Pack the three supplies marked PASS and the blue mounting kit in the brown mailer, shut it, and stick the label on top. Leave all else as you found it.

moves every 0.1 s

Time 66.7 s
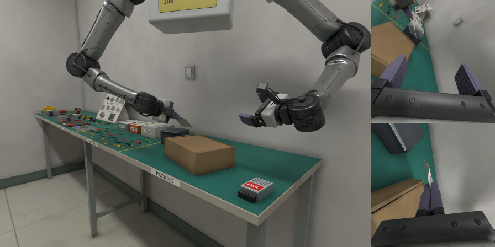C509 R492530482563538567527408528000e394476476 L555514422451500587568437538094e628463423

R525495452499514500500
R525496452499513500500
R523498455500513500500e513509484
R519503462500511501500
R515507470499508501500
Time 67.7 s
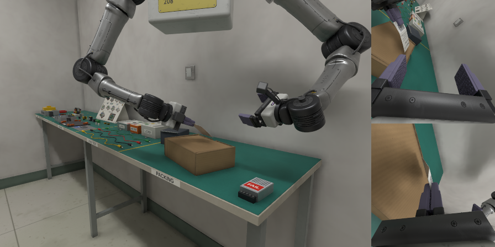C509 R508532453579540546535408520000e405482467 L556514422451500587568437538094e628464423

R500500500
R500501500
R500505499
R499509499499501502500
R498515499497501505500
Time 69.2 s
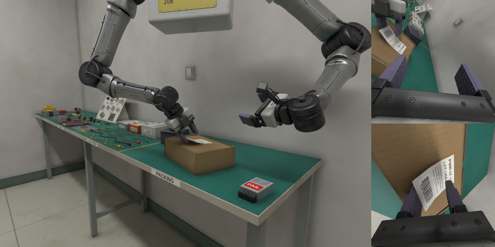C509 R506546452546585526574447542046e411486467 L555514422451500587568437538094e628464423

R502503500491499515500
R502504501492500516500
R502504501492500516500
R500505500491500515500
R499505500491500515500
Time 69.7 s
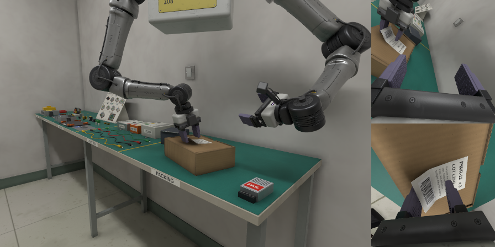C509 R507548452522597513584474548046e420489469 L556514422451500587568437538094e628464423

R500505500492500515500
R500506500492500515500
R500508500493500512500e517503497
R500508500495500509500
R500505499497500505500
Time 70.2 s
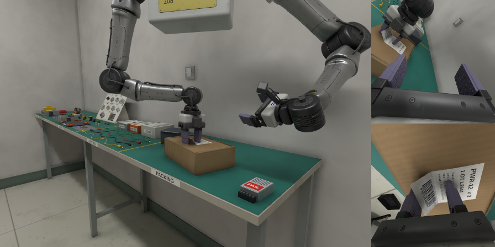C509 R507552452496600497587505549046e430491469 L555514422451500587568437538094e628463423

R500504500499500502500
hold
R499503500500500500521
R498499499
R497495498500500500500
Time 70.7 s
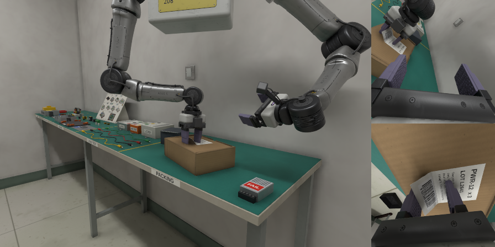C509 R507551452495600497587506549046e430491469 L556514422451500587568437538094e628463423

R497493498501500499500
R497493499501500498500
R498496499
hold
hold
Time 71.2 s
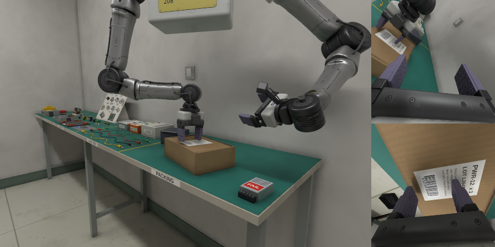C509 R506549451496600498587504549066e428491469 L555514422451500587568437538094e628463423

hold
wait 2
R505500503
R511500506501500499500
R515502509
R514504508501500499500
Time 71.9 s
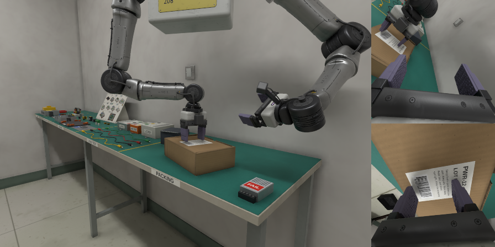C509 R509549453497600498587503549066e431492470 L556514422451500587568437538094e628463423

R510508505
R504510502501500498500
R501508501
hold
R500504501499500501500
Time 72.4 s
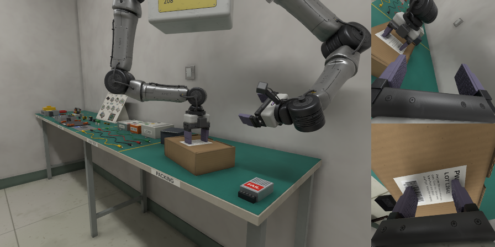C509 R512552455499600499587502550067e434492471 L555514422451500587568437538094e628463423

R500503501499500502500
R499496501
R499487500500500501528
R498473499e495499496
R495462497e492499495
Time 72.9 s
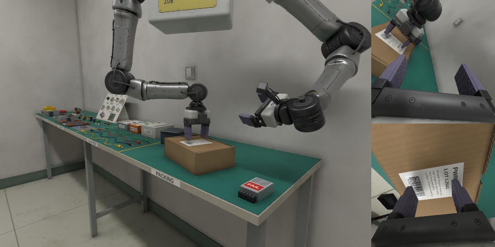C509 R512546455496600498587504549066e433492470 L556514422451500587568437538094e628463423

R492458495e491498496
R491459495e492498496
R492468496
R494479497
R497490498
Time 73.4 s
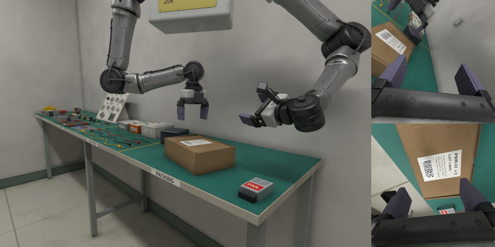C509 R508527453497600498587504550094e430491469 L555514422451500587568437538094e628463423

hold
R500500500
hold
hold
hold
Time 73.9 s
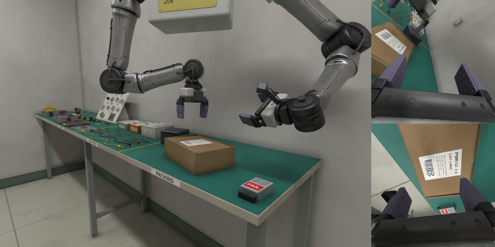C509 R508527453496600498587504550094e430491468 L555514422451500587568437538094e628463423

hold
hold
hold
hold
hold
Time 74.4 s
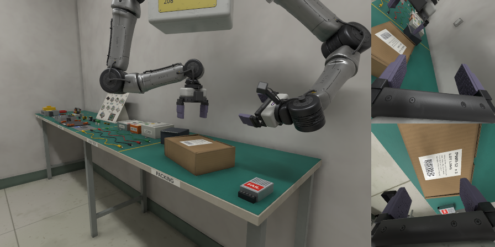C509 R508527453496600498587504550094e430491468 L555514422451500587568437538094e628463423

done
